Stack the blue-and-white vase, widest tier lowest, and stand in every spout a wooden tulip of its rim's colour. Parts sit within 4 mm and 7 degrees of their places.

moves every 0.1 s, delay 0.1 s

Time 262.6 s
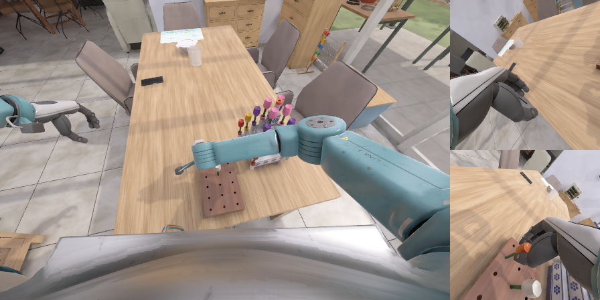C557 R474637330500600500474500596020t516529625i521564625m504564625e552572306 L394590326500600500494500400041t515481624i521425626m504425625e362536236 E498557

R504461503500501500500e506479510
R509456507500502500500e510474511
R516454512500502500500e516474510
R523454515499503500500e522475508
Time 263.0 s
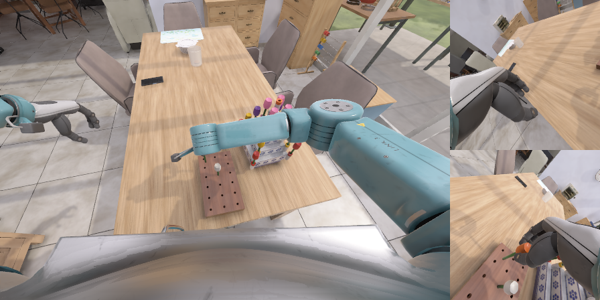C557 R476620332499600500476500597020t516529625i521564625m504564625e555564310 L394590326500600500494500400041t515481624i521425626m504425625e362536236 E498557

R528456515499503499500e526475506
R530458515500503499500e527475504
R532459513500504500500e528476501
R534459512500504500500e529477499
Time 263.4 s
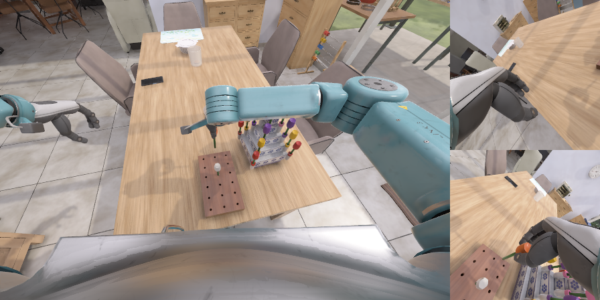C557 R489601339500600500480500598020t516529625i521564625m504564625e566553313 L394590326500600500494500400041t515481624i521425626m504425625e362536236 E498557

R535460511500504500500e529478497
R536461511499504499500e529479495
R536461511499504500500e528479493
R537462510500504500500e528480491
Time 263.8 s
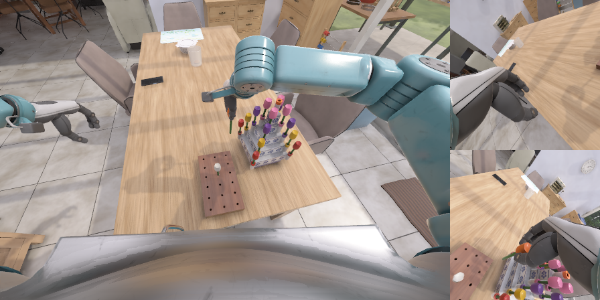C557 R504583344500600499486501599020t516529625i521564625m504564625e579544311 L394590326500600500494500400041t515481624i521425626m504425625e362536236 E498557

R538463510500503500500e528481489
R539463511500503499500
R539465512500503499500
R539467513500503500500
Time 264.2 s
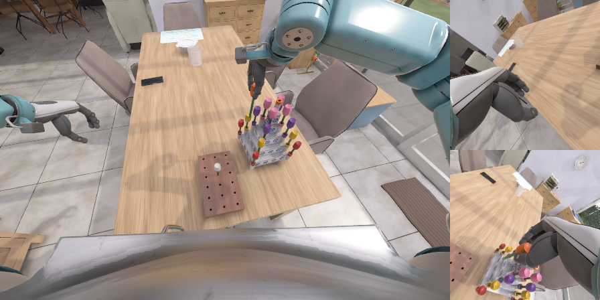C557 R520567348500600500491500600020t516529625i521564625m504564625e591535307 L394590326500600500494500400041t515481624i521425626m504425625e362536236 E498557

R538470514
R536473514
R530480513
R523486512500501499500
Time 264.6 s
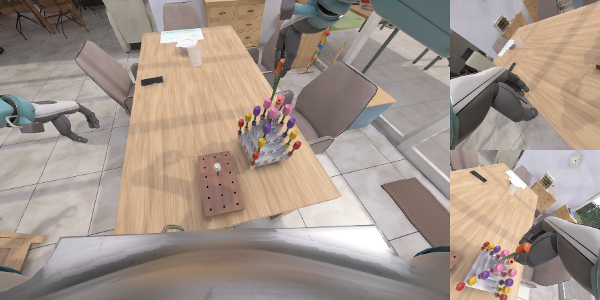C557 R536555354499600500493500600020t516529625i521564625m504564625e601531301 L394590326500600500494500400041t515481624i521425626m504425625e362536236 E498557

R516492510
R510498507
R505504503
R502508501
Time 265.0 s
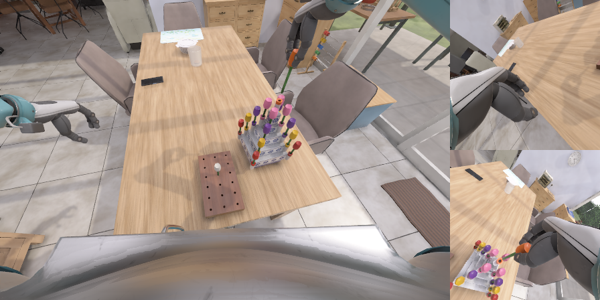C557 R543552358500600500494500600020t516529625i521564625m504564625e604530299 L394590326500600500494500400041t515481624i521425626m504425625e362536236 E498557

R500507500
hold
R500501500
hold
hold
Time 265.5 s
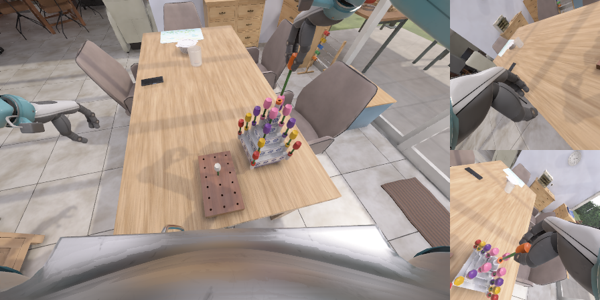C557 R543554358500600500494500600020t516529625i521564625m504564625e604531299 L394590326500600500494500400041t515481624i521425626m504425625e362536236 E498557

hold
R500504501499500501500
R500508501498500501500e501499499
R501512501e503503498
R501514501e502506499
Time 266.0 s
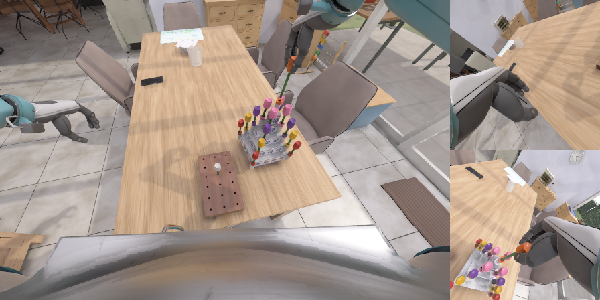C557 R543557358499600498494502600020t516529625i521564625m504564625e604532298 L394590326500600500494500400041t515481624i521425626m504425625e362536236 E498557

R500519500e502509499
R500522500e503510498
R500522499e503510498
R500520500e503508498
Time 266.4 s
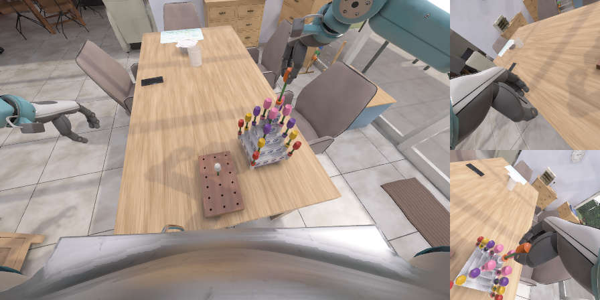C557 R543565358499600498494502600020t516529625i521564625m504564625e606535298 L394590326500600500494500400041t515481624i521425626m504425625e362536236 E498557

R500514500
R500507500
hold
hold
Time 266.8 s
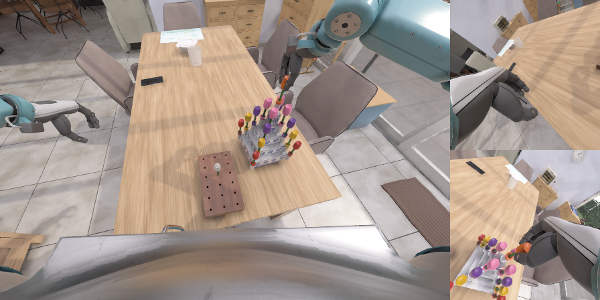C557 R543570358499600498494502600020t516529625i521564625m504564625e606537297 L394590326500600500494500400041t515481624i521425626m504425625e362536236 E498557

Rt498501500i500499500m500499500
R500499500t499500500i500499500
R500494500t501500500i500501500m500501500
R500489500t501500500i500501500
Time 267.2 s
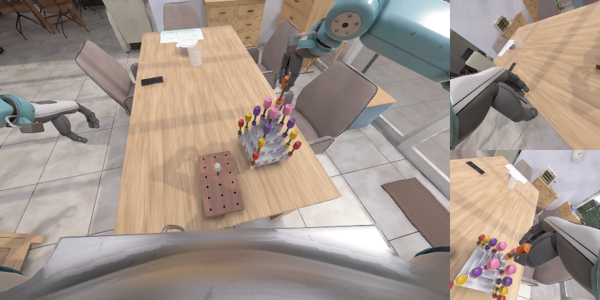C557 R543570358499600498494502600022t515527625i521565625m504565626e606537297 L394590326500600500494500400041t515481624i521425626m504425625e362536236 E498557

R500484500t501499500i500502500m500502500
R500482500t500498500i500503500m500502500
R501485499t500494500i500506500m500506500
R504490498t499493500i500506500m500507500
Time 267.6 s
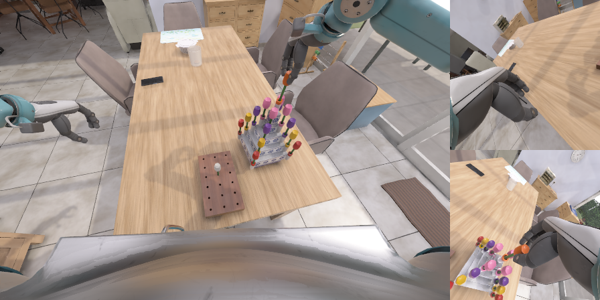C557 R543563358499600498494502600026t516526625i522567625m504567626e606535298 L394590326500600500494500400041t515481624i521425626m504425625e362536236 E498557

R511492494t499495500
R519492489
R529493483
R537496479
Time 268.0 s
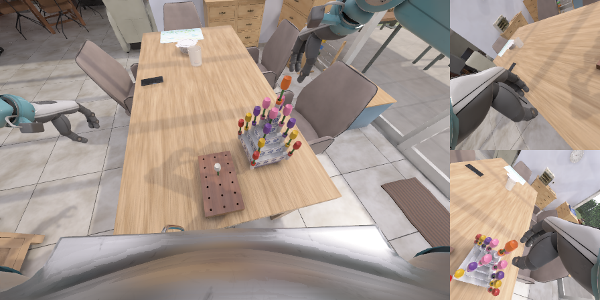C557 R549559354499600498494502600038t515520625i522573625m504574626e609533295 L394590326500600500494500400041t515481624i521425626m504425625e362536236 E498557

R543502477
R545509476501500499500
R546513476
R546515477
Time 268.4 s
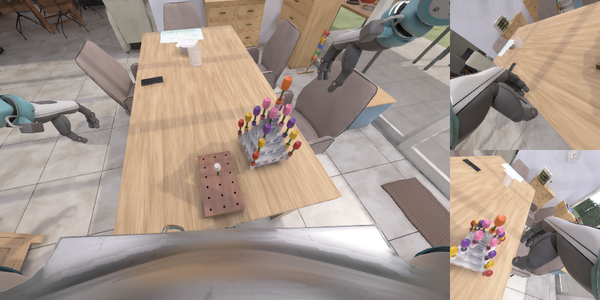C557 R568561344500600499494501600038t515520625i522573625m504574626e622535279 L394590326500600500494500400041t515481624i521425626m504425625e362536236 E498557

R544515480
R541515482500500500500
R534511484
R528507487
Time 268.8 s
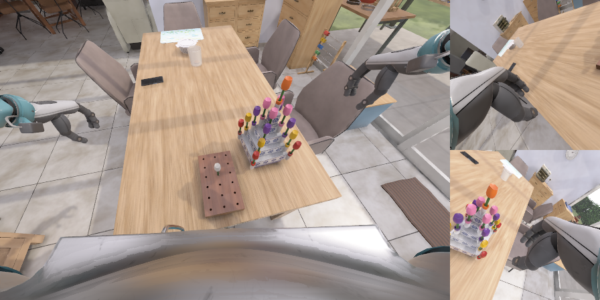C557 R586568336500600500494500600038t515520625i522573625m504574626e631537258 L394590326500600500494500400041t515481624i521425626m504425625e362536236 E498557

R520504491
R513503495
R506501498
R502500499
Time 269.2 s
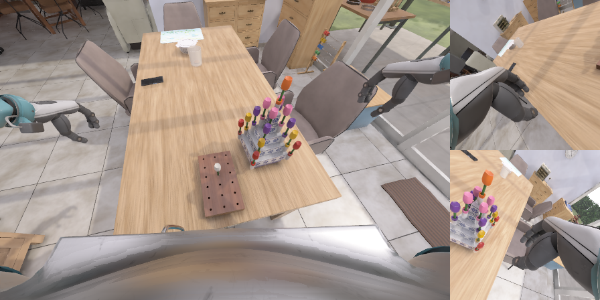C557 R594569333500600500494500600038t515520625i522573625m504574626e633536248 L394590326500600500494500400041t515481624i521425626m504425625e362536236 E498557

hold
hold
hold
hold
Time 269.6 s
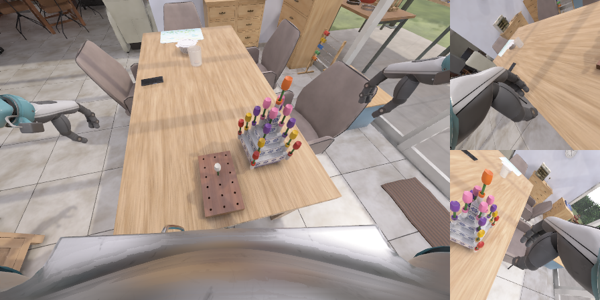C557 R594569332500600500494500600038t515520625i522573625m504574626e633536247 L394590326500600500494500400041t515481624i521425626m504425625e362536236 E498557

hold
hold
hold
hold
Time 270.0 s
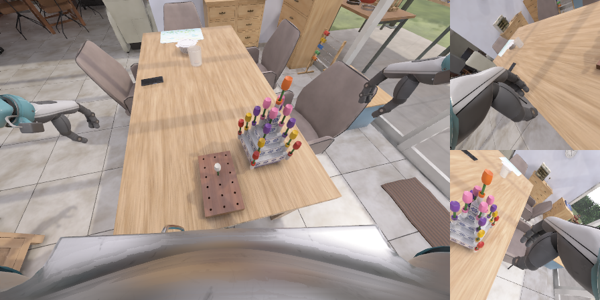C557 R594569332500600500494500600038t515520625i522573625m504574626e633536247 L394590326500600500494500400041t515481624i521425626m504425625e362536236 E498557

done
